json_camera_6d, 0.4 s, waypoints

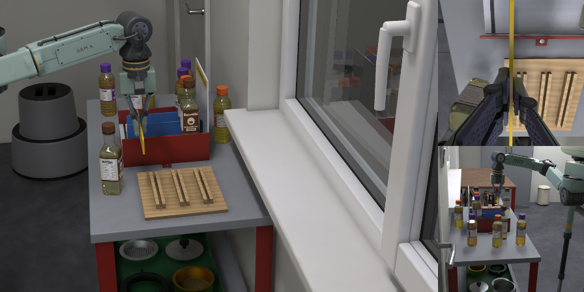R -192 -48 1676, 1 91 42, 98 -9 16, 3. Base. Camera 816, 0 -90 -43
{"arm": {"position": [-0.192, -0.048, 1.676], "rotation": [-0.182, -0.416, 0.891, 0.983, -0.086, 0.161], "gripper": 0.003}, "base": [0.000, 0.000, 0.000]}

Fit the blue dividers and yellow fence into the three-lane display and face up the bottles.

{"arm": {"position": [-0.254, -0.099, 1.803], "rotation": [-0.181, -0.425, 0.887, 0.983, -0.082, 0.162], "gripper": 0.000}, "base": [0.000, 0.000, 0.000]}
